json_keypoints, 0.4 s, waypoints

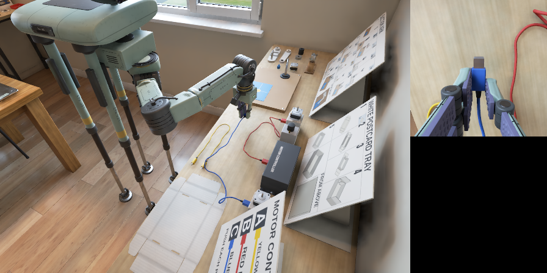R 648 106 68, 4 14 -99, 97 -23 0, 15. Base. Camera 907 -707 750, -36 62 -69, 89 46 -5
{"arm": {"points": [644.1, 89.4, 187.0, 631.4, 109.8, 68.1, 665.2, 101.6, 68.2]}, "base": [0.0, 0.0, 0.000]}

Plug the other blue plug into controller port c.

{"arm": {"points": [654.5, -5.3, 207.7, 657.2, 13.6, 88.8, 672.6, 0.9, 88.8]}}
